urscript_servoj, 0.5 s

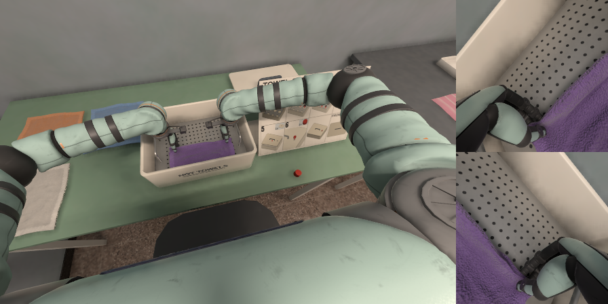R joints 73 42 -87 97 85 -79 100, 443 -95 848, -42 -1 -91, 91 1 -42, 5, tips 13 27 105, 20 43 105, 3 45 105. L joints 62 43 -74 99 83 -90 99, 440 110 849, -42 0 -91, -91 -1 42, 4, tips 13 -30 104, 21 -45 106, 4 -48 105. Torso joints 293. Base. Camera 99 -15 1402, 45 -12 -89, -22 -97 2
servoj([1.2765, 0.7291, -1.5188, 1.7010, 1.4840, -1.3873, 1.7447]) # right
rq_move(239) # right
set_thumb([0.013, 0.027, 0.105]) # right
set_index([0.020, 0.043, 0.105]) # right
set_middle([0.003, 0.045, 0.105]) # right
servoj([1.0899, 0.7479, -1.2862, 1.7347, 1.4471, -1.5699, 1.7248]) # left
rq_move(242) # left
set_thumb([0.013, -0.030, 0.104]) # left
set_index([0.021, -0.045, 0.106]) # left
set_middle([0.004, -0.048, 0.105]) # left
set_torso([0.293])
set_base([0.000, 0.000, 0.0000])

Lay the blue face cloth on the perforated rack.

servoj([1.2761, 0.7293, -1.5185, 1.7011, 1.4843, -1.3870, 1.7436]) # right
rq_move(173) # right
set_thumb([0.013, 0.020, 0.104]) # right
set_index([0.017, 0.059, 0.105]) # right
set_middle([0.004, 0.059, 0.105]) # right
servoj([1.0897, 0.7480, -1.2859, 1.7346, 1.4476, -1.5697, 1.7237]) # left
rq_move(170) # left
set_thumb([0.013, -0.020, 0.104]) # left
set_index([0.018, -0.059, 0.106]) # left
set_middle([0.003, -0.059, 0.105]) # left
set_base([0.000, 0.000, -0.0001])
